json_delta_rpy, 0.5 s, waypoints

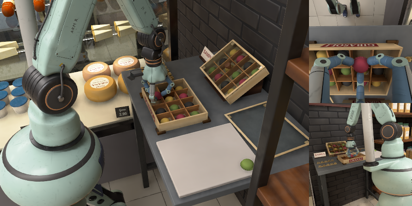R 319 154 36, 1 -1 -100, 49 87 0, 35, tips 0 -25 132, 23 12 133, -22 12 133. Base. Camera 106 -757 732, 17 77 -61, 96 -27 -7

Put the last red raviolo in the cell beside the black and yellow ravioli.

{"arm": {"position": {"x": -2.5, "y": 3.9, "z": -11.0}, "rotation": {"roll": 0.3, "pitch": 0.4, "yaw": 0.4}, "grip": 0.14, "thumb": {"thumb_x": 0.0, "thumb_y": 4.0, "thumb_z": -2.2}, "index": {"index_x": -8.1, "index_y": -3.6, "index_z": -3.8}, "middle": {"middle_x": 8.4, "middle_y": -4.2, "middle_z": -4.5}}, "base": {"forward": -0.2, "left": 0.1, "turn_left": 0.0}}
